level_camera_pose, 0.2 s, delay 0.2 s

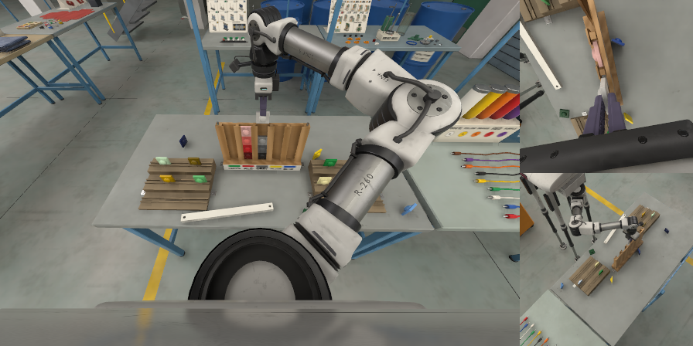R 11 354 511, 0 100 0, 2 0 100, 7. Base. Head 0 54. Camera 644, 0 81 58, 100 0 0
R503588378500600500502500600007 B500500500 E500500

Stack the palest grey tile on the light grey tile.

R503590378500600500502500600000
